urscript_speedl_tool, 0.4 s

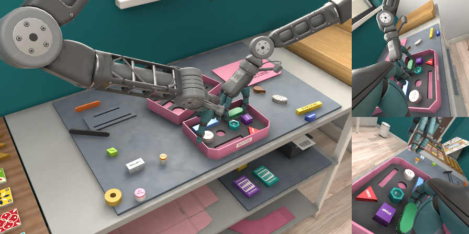R 194 760 940, 3 100 -7, -85 -2 -53, 64, tips 15 6 124, 24 85 126, 6 85 125, -10 43 56. L 90 673 762, 0 100 0, -47 0 -88, 96, tips 15 9 124, 24 -103 125, 7 -103 125, -10 -40 66. Base. Camera 1560, 0 64 77, 100 0 0

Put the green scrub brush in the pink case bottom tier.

speedl(in_tool([0.000, 0.000, 0.000, 0.00, 0.00, 0.00]), a=5) # right
rq_move(79) # right
set_thumb([-0.001, -0.038, 0.002]) # right
set_index([0.001, 0.020, 0.000]) # right
set_middle([0.000, 0.022, 0.002]) # right
set_ring([0.000, 0.000, 0.000]) # right
speedl(in_tool([0.000, 0.000, 0.000, 0.00, 0.00, 0.00]), a=5) # left
rq_move(0) # left
set_thumb([0.000, 0.000, 0.000]) # left
set_index([0.000, 0.000, 0.000]) # left
set_middle([0.000, 0.000, 0.000]) # left
set_ring([0.000, 0.000, 0.000]) # left
set_base([0.000, 0.000, 0.000])
